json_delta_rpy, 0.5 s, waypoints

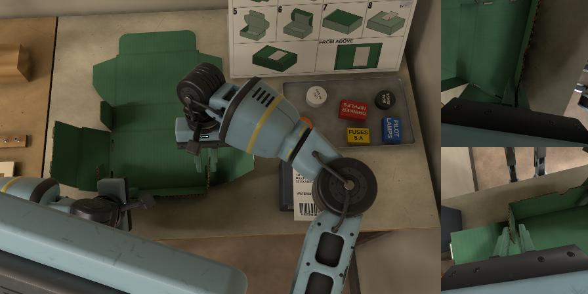R 492 -144 72, -45 1 -89, -1 100 1, 20. L 445 23 29, 45 -17 -88, -89 -2 -45, 3. Base. Camera 213 -177 978, 33 0 -94, -4 -100 -1

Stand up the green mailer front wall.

{"right": {"position": {"x": 45.5, "y": 0.1, "z": 33.2}, "rotation": {"roll": -1.4, "pitch": -12.7, "yaw": -6.1}, "grip": 0.55}, "left": {"position": {"x": 13.1, "y": 0.6, "z": 0.6}, "rotation": {"roll": -0.7, "pitch": 26.1, "yaw": -0.5}, "grip": 0.00}}
